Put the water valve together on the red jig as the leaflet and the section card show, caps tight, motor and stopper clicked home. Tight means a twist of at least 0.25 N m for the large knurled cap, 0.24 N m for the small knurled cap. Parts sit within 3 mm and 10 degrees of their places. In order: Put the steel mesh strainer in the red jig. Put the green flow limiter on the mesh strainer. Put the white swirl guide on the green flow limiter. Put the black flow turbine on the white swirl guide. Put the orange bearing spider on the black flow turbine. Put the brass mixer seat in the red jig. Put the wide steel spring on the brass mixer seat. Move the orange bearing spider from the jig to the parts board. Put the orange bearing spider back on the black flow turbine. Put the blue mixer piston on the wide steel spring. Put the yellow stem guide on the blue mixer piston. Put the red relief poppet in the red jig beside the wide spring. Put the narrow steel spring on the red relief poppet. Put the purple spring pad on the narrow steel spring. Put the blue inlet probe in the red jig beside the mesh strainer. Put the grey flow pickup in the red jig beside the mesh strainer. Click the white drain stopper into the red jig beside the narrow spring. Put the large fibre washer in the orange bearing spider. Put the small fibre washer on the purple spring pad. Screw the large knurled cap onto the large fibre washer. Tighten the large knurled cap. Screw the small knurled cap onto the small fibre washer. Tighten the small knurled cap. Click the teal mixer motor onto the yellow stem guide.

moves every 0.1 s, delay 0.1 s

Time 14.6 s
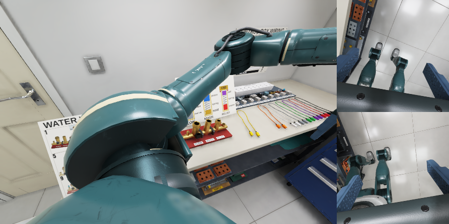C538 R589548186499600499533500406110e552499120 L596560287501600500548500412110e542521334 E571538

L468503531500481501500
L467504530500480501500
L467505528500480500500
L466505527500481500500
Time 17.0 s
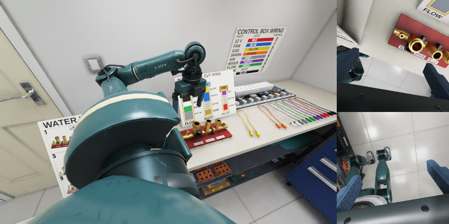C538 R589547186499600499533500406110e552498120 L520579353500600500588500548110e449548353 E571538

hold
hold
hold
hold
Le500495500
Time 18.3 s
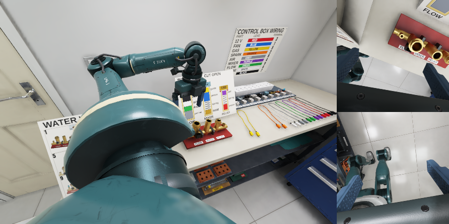C538 R589547186499600499533500406110e552498120 L521579353500600500587500549110e446538352 E571538

Le499485497
Le498483496
Le498481495
Le499481495
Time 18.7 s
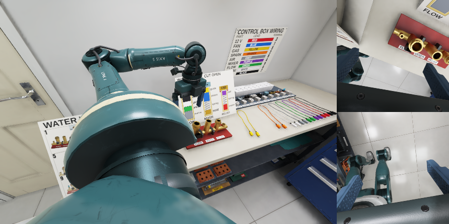C538 R589548186499600499533500406110e552498120 L521579353500600500587500549110e446532350 E571538

Le499479494
Le499474492
Le501472491
Le502471490
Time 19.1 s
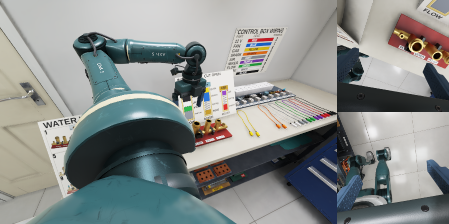C538 R589548186499600499533500406110e552498120 L521579353500600500587500549110e445523348 E571538

Le504470489
L500500500e506469488
Le506476490
hold
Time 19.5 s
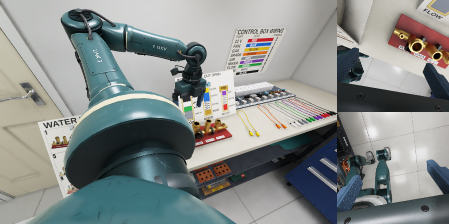C538 R589548186499600499533500406110e552498120 L521579353500600501588500548110e447510343 E571538

L500500499499500500500
hold
hold
L499498501500499500500
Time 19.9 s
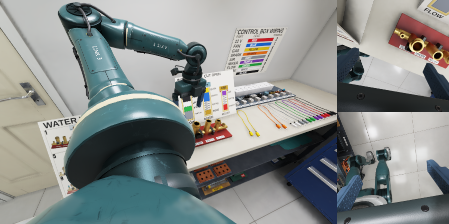C538 R589548186499600499533500406110e552498120 L521579352500600500588500548110e448508342 E571538

L496489506500495500500
L492477512500490500500
L488469518500485500500
L486465522500483500500
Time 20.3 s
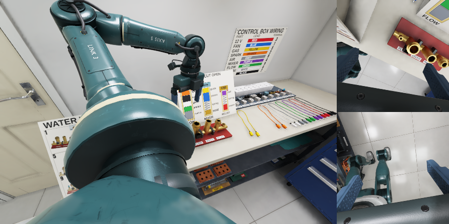C538 R589548186499600499533500406110e552498120 L518573356500600500582500557110e446506340 E571538

L484465525500482500500
L483466528500482500500
L482468530500481500500
L482469531500481500500
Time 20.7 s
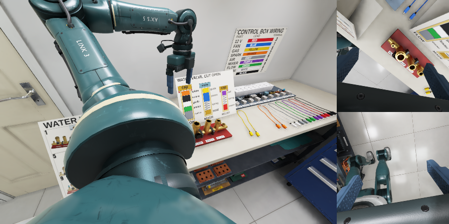C538 R589548186499600499533500406110e552498120 L511558367501600500564500577110e443502334 E571538

L483471532500482501500
L482473534501482501500e509489498
L482476537501482500500e511490500
L481478538501481500500
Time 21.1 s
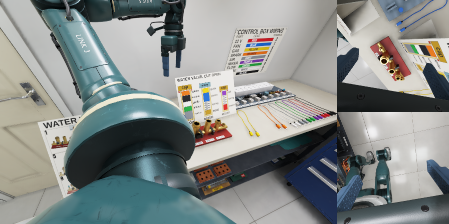C538 R589548186499600499533500406110e552498120 L503546381500600500541500591110e445498333 E571538

L482482540500482500500
L483485541500482500500
L483489540500483501500
L484493538501484501500
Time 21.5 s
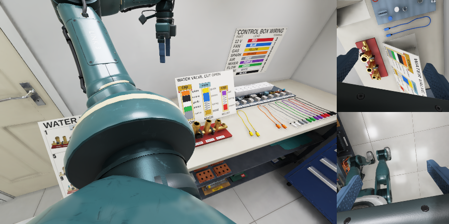C538 R589548186499600499533500406110e552498120 L495538398501600500515500599110e451497336 E571538

L488498532501486500500
L492501524501490500500
L495502513501495500500
L498501505
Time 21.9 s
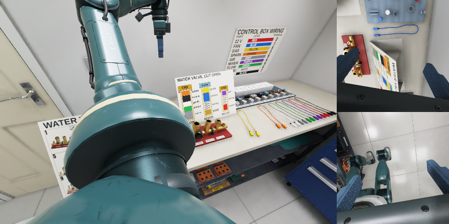C538 R589548186499600499533500406110e552498120 L490537410500600500497500600110e459498342 E571538

hold
L500500500500500501500
hold
hold
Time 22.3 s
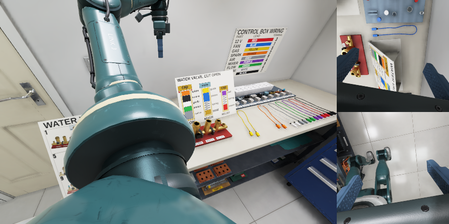C538 R589548186499600499533500406110e552498120 L490537410500600500496500600110e460499343 E571538

L495515502500505500460
L490532505500510501460
L485546508500515502460
L483552510500517502460
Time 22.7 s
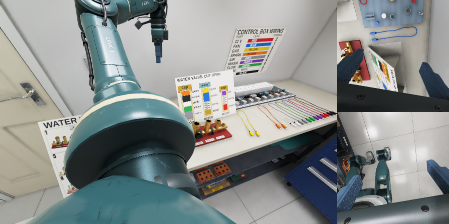C538 R589548186499600499533500406110e552498120 L487546412499600500506500600091e457501343 E571538

L483554510501518502460
L483554510501518503460
L482554511501518503465
L482554512501518502500
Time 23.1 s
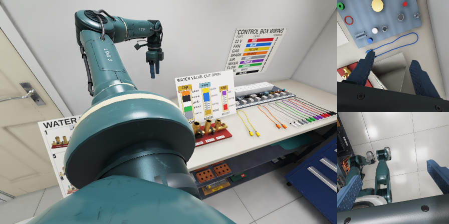C538 R589548186499600500533500406110e552498120 L480569416495600502532500595055e451511346 E571538

L482554512502518502500
L482554512502518502500
L483554511502518502500
L483554511502518502500
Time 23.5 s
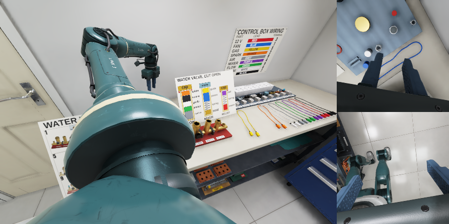C538 R589548186499600500533500406110e552498120 L472592421493600505556500583034e449519349 E571538

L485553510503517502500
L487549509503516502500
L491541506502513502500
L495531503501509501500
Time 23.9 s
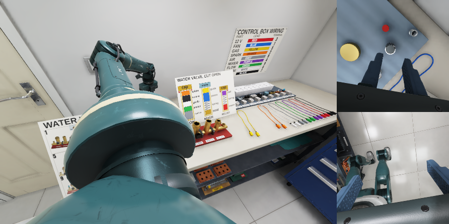C538 R589548186499600500533500406110e552498120 L466614425492599510575500566034e451528353 E571538

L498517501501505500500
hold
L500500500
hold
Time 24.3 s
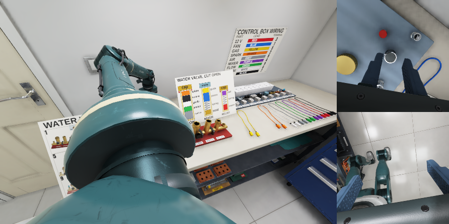C538 R589548186499600500533500406110e552498120 L465620425492599511579499561034e453531354 E571538

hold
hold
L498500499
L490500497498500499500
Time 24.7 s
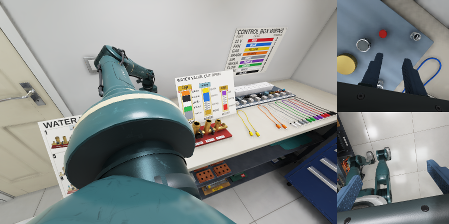C538 R589548186499600499533500406110e552498120 L465620425492599511579499561034e453531354 E571538

L482500493495500497500
L477500490494500496500
L476500487494500495500
L479500487495500496500
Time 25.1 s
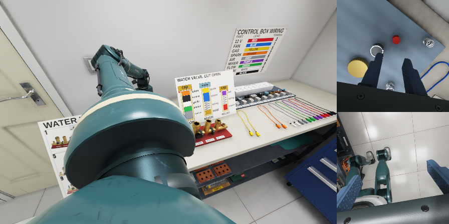C538 R589548186499600499533500406110e552498120 L457620422496600505579500561034e451531353 E571538

L484501490496500497500
L491501494
hold
hold
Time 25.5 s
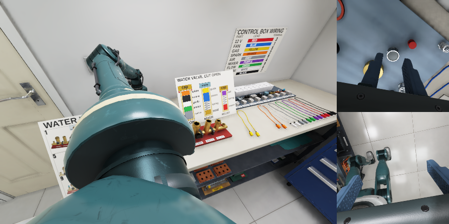C538 R589548186499600499533500406110e552498120 L451621418500600500579500561034e449530352 E571538

hold
L502510499
L504519498
L503520499
L501515500
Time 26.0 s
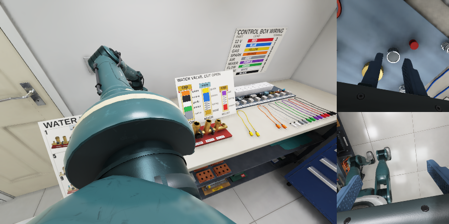C538 R589548186499600499533500406110e552498120 L452625418500600500579500561034e450532353 E571538

L500509500500499500500
L500505500
L500502500
hold
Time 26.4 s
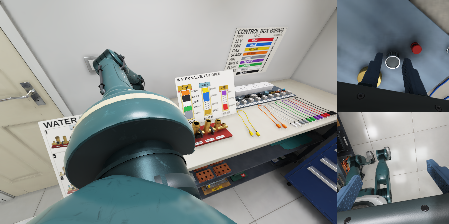C538 R589548186499600499533500406110e552498120 L452629418500600500579500561034e451535354 E571538

hold
L500500500500500500480
hold
hold
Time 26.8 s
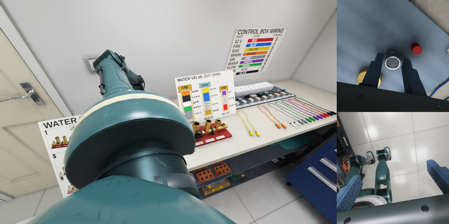C538 R589548186499600499533500406110e552498120 L452629418500600500579500561028e451535354 E571538

hold
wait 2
L500495500
L502490498
L514486492500499500500
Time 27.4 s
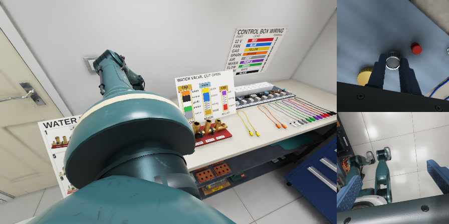C538 R589548186499600499533500406110e552498120 L452629418500600500579500561022e451534354 E571538

L528484484500498500500
L538482477500495500500
L541482473499493500500
L542483471499492500500
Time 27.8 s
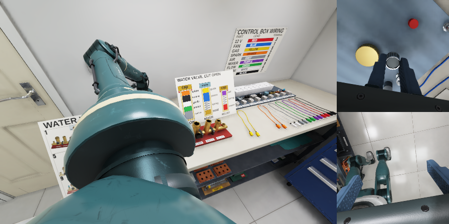C538 R589548186499600499533500406110e552498120 L463622412500600500576500564022e448526350 E571538

L541483470499491500500
L541482470500491500500e499482492
L540482469500491500500
L541483469499491500500
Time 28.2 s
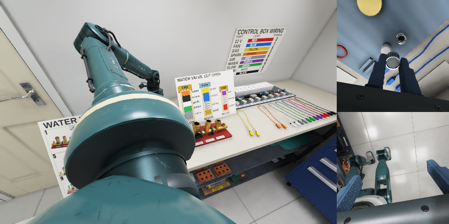C538 R589548186499600499533500406110e552498120 L480615400499600500568500573022e448516347 E571538

L540483469499492500500
L540484469499492500500
L540484468499491500500
L541485468500491500500
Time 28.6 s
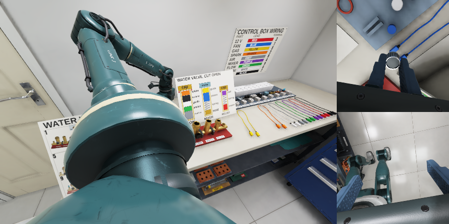C538 R589548186499600499533500406110e552498120 L498607387499600500558500581022e450511346 E571538

L541486469500491500500
L542488470499491500500
L542490471499492500500
L541493473500493500500
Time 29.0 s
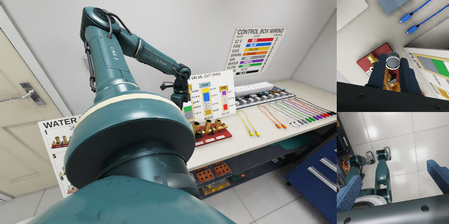C538 R589548186499600499533500406110e552498121 L516601373499600500547500588022e455510348 E571538

L539495475500494500500
L534498480500496499500
L526500486
L514501493
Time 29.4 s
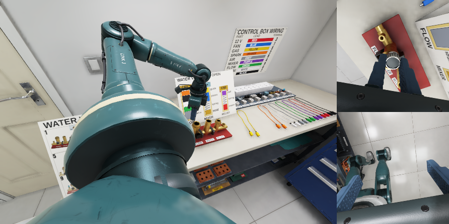C538 R588548186499600499533500406110e552498120 L532599363500600500539500592022e463517354 E571538

L505501498500500500500
hold
hold
L499506500
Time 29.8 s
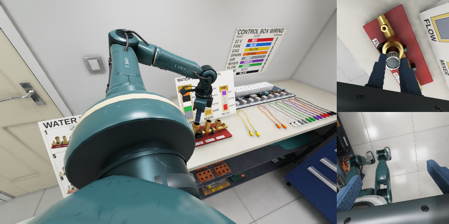C538 R589548186499600499533500406110e552498120 L536600361500600500539500592022e465521356 E571538

L499512500
L499513500
L500510500
L500509500
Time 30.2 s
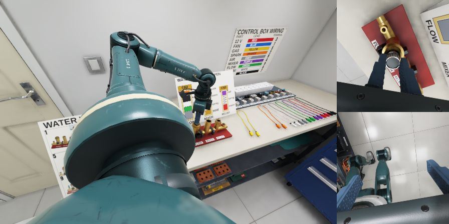C538 R589548186499600499533500406110e552498120 L536603361500600500539500592022e465523357 E571538

L500508500
hold
hold
L500500500
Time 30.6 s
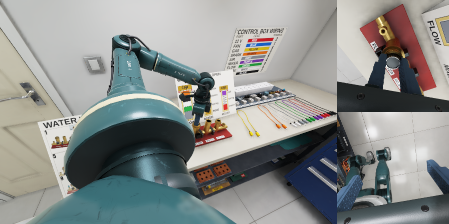C538 R589548186499600499533500406110e552498120 L536607361500600500539500592022e465524357 E571538

hold
L500500500500500500510
hold
hold
hold
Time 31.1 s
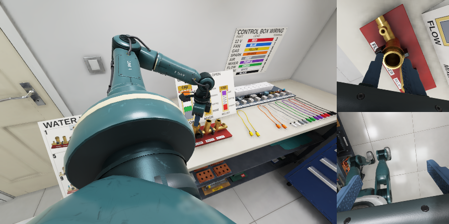C538 R589548186499600499533500406110e552498120 L536607361500600500539500592032e465524357 E571538

L500499500
L500494500
L499488502500498500500
L492481509500488501500
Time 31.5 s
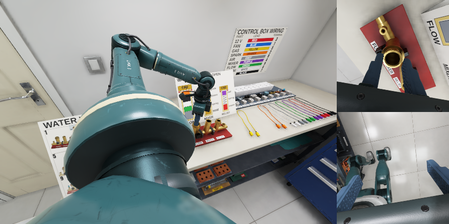C538 R589548186499600499533500406110e552498120 L536605361500600500539500592032e465524357 E571538

L484477517500477502500
L476475523500469503500
L470476525500464504500
L465480524500462504500
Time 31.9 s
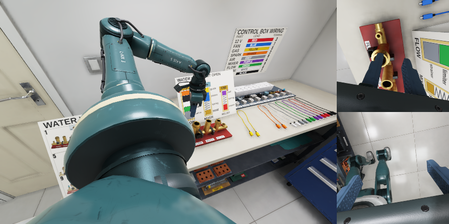C538 R589548186499600499533500406110e552498120 L528595369497600500504500600032e462514353 E571538

L462484522499463504500
L459490520499463504500
L457496517498463504500
L455502513498463504500
